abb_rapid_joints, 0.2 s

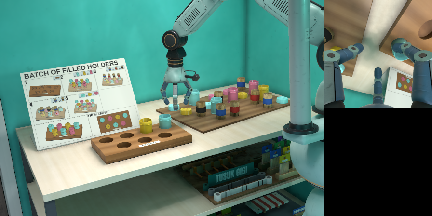R joints -29 43 86 -4 45 -57, 497 281 110, 3 1 -100, 2 100 1, 66, tips 0 -41 147, 36 20 147, -35 21 147. Torso joints 302. Base. Camera -816 958 602, 86 -40 -33, -44 -90 -5
MoveAbsJ [-28.9,42.6,86.1,-4.3,44.5,-57.2], vmax, fine, tool0;
g_MoveTo 65.7;
Set_thumb [0.0,-40.8,146.6];
Set_index [35.5,20.1,146.7];
Set_middle [-35.4,20.6,146.8];
Set_torso [302.1];
Set_base [0.0,0.0,0.0];

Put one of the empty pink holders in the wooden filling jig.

MoveAbsJ [-23.8,41.9,86.9,-3.9,44.7,-63.0], vmax, fine, tool0;
g_MoveTo 66.1;
Set_thumb [0.0,-41.7,146.4];
Set_index [35.3,20.1,147.0];
Set_middle [-35.6,20.3,146.7];
Set_base [-0.2,0.0,0.0];
